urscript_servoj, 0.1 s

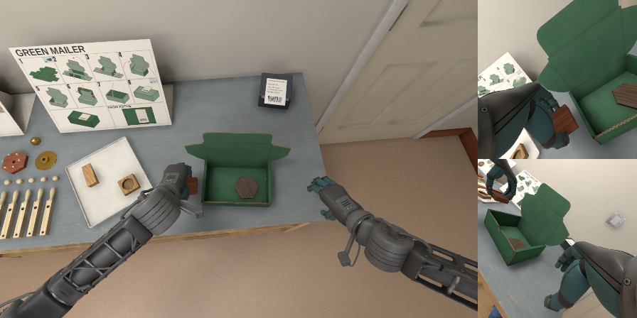R joints -15 79 -35 137 -9 -35 68, 349 -228 945, 21 8 -97, 88 41 22, 60, tips 15 10 124, 21 84 126, 4 84 125, -12 85 122. L joints -1 37 -38 131 -1 -80 52, 396 155 941, 1 0 -100, -100 -2 -1, 45, tips 15 -15 124, 21 -75 126, 4 -75 125, -12 -74 122. Torso joints 638. Base. Head 0 69. Camera 216 0 1616, 36 0 -93, 0 -100 0
servoj([-0.2668, 1.3716, -0.6167, 2.3957, -0.1549, -0.6104, 1.1940]) # right
rq_move(97) # right
set_thumb([0.015, 0.010, 0.124]) # right
set_index([0.021, 0.084, 0.126]) # right
set_middle([0.004, 0.084, 0.125]) # right
set_ring([-0.012, 0.085, 0.122]) # right
servoj([-0.0123, 0.6543, -0.6579, 2.2777, -0.0102, -1.3926, 0.9084]) # left
rq_move(135) # left
set_thumb([0.015, -0.015, 0.124]) # left
set_index([0.021, -0.075, 0.126]) # left
set_middle([0.004, -0.075, 0.125]) # left
set_ring([-0.012, -0.074, 0.122]) # left
set_torso([0.638])
set_base([0.000, 0.000, 0.0000])
set_head([-0.0009, 1.1997])

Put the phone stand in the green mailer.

servoj([-0.2674, 1.3716, -0.6167, 2.3941, -0.1553, -0.6072, 1.1952]) # right
set_thumb([0.015, 0.009, 0.125]) # right
set_index([0.021, 0.084, 0.125]) # right
set_ring([-0.012, 0.084, 0.122]) # right
servoj([0.0720, 0.5080, -0.7655, 2.1942, -0.0821, -1.4398, 0.8870]) # left
rq_move(174) # left
set_thumb([0.016, -0.030, 0.122]) # left
set_index([0.021, -0.066, 0.124]) # left
set_middle([0.004, -0.070, 0.124]) # left
set_ring([-0.012, -0.073, 0.122]) # left
set_base([0.000, 0.000, 0.0001])
set_head([0.0019, 1.1991])
